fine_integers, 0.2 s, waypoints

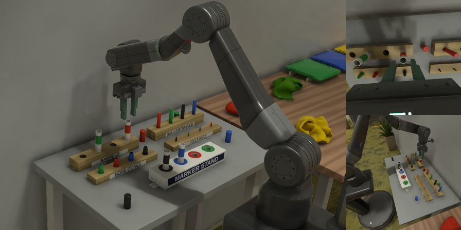R 689 16 137, 0 0 -100, 1 -100 0, 34. Base. Camera -517 1135 960, 60 -67 -44, -72 -69 8
68896,1636,13693,31414,122,-20,3389,0,0,0

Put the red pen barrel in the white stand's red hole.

68851,1640,12213,31419,0,-13,3389,15,-16,-4
